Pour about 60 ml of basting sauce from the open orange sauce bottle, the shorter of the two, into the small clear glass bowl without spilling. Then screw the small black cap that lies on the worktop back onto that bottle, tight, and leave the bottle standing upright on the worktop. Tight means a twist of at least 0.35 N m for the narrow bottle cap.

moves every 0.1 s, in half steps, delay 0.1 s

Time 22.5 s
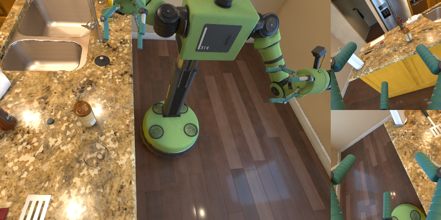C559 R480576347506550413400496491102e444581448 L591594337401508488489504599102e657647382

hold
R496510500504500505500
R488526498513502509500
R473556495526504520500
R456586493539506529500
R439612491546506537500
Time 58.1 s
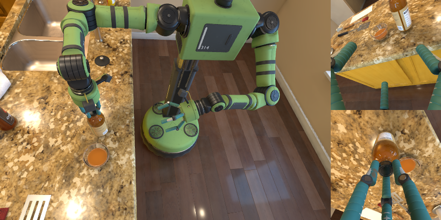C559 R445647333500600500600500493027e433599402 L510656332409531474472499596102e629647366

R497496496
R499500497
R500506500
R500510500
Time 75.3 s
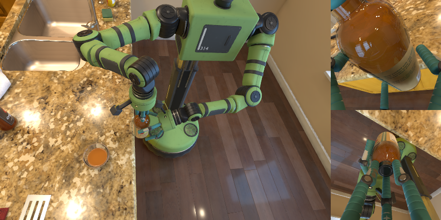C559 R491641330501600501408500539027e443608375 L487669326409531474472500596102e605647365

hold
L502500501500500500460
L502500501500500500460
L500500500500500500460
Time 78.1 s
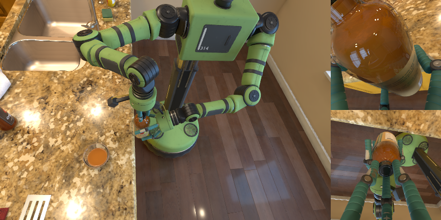C559 R491641330501600501437500577027e443608375 L487669326409532474472499596091e605646364

R500496500500570500500
R500496500500566500500
R500496500500566500500
R500496500500568500500
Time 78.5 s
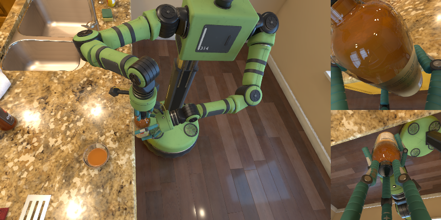C559 R491642330501600501470500595027e443608375 L487669326409532476474499597091e605644363

R498496499500568500500
R498496499500566500500
R496494498500552500500 L502498496
R498496499
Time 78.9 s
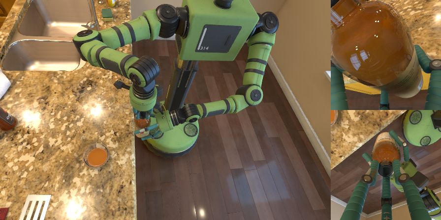C559 R491642330501600501503499600028e443608375 L487669326409533476475499597090e605643362

hold
hold
hold
hold
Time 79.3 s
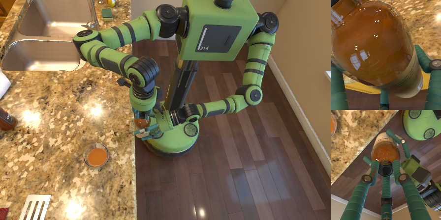C559 R491641330501600501511499599027e443608375 L487669326409532475474500597090e605644363

L501500498498496504512
hold
hold
hold
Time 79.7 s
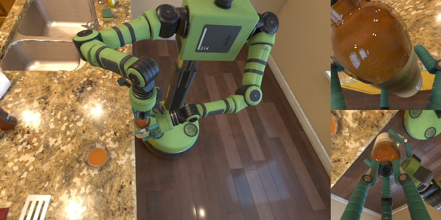C559 R491641330501600501513499599027e443608375 L487669326409531474473500596102e605646364

L504496502
L512494504
L523490508
L541488512
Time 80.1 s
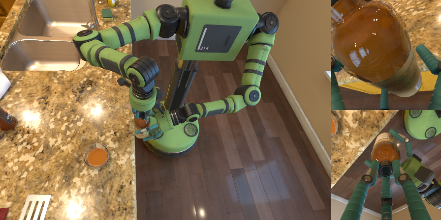C559 R491642330501600501513499599027e443608375 L488669326409531474472500596102e607647365

L554482517
L567478519
R497496501 L572474522
R481498501 L580472524e584502508
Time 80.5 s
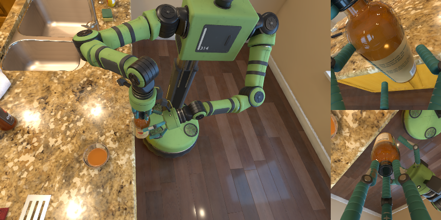C559 R491641330501600501513499599027e443608375 L498665329409531473472500596102e617650366

R459500506498500499500 L581472526
R426502509496500498500 L574474523
R400502511 L555480520
R379500512496500500500 L532488512
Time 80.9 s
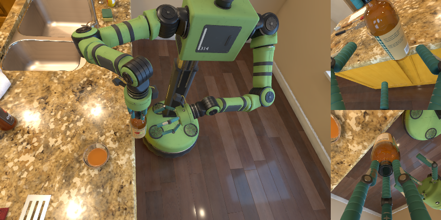C559 R483642330502600500513500599027e439606383 L510662332409531473472500596102e629650368

R372500512 L512494506
R369498513
R372500512501500503500
R381500512
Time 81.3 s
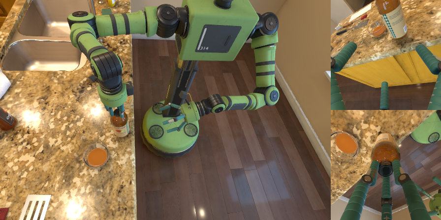C559 R463643332502600498513501599027e434602397 L512661333409531474472500596102e631650368

R397506512502500505500
R426514509
R453520507
R480522503
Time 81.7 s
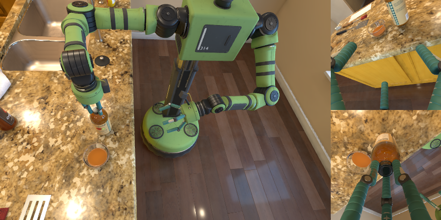C559 R446645334500600499513501599027e433600402 L512661333409531474472500596102e631650368

R493518501
R500514500
R502510501
R502506501
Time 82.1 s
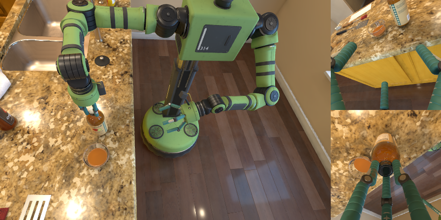C559 R444648334500600499513501599027e433599403 L512661333409531474472500596102e631650368

R502502501
hold
hold
hold
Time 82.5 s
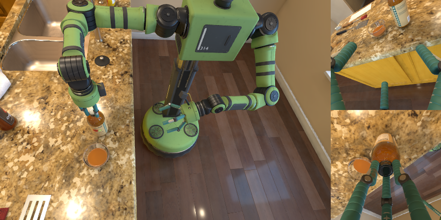C559 R444649334500600499513501599027e433599403 L512661333409531474472500596102e631650368

hold
hold
hold
hold
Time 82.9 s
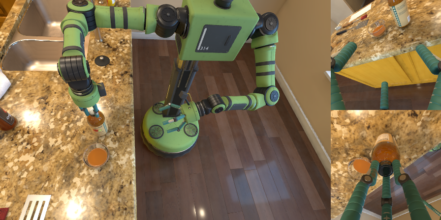C559 R444649334500600499513501599027e433599403 L512661333409531474472500596102e631650368

R502498501500500500517
hold
hold
R501502503
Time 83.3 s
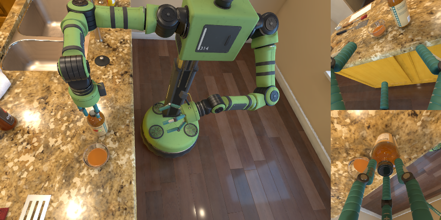C559 R445649334500600499513501599045e433599403 L512660333409531474472500596102e631650368

hold
hold
hold
hold
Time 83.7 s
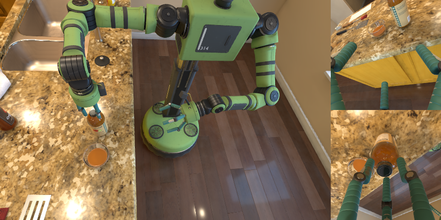C559 R445649334500600499513501599044e433599403 L512661333409531474472500596102e631650368

Re500490500 Le502500501
hold
Re503484499
Re503484499
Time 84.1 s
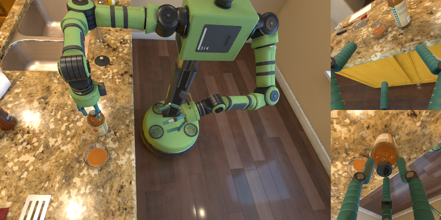C559 R445649334500600500513500599045e433598403 L512660333409531474472500596102e631650369

Re503480499
Re503478499
Re503476499
Re504468502
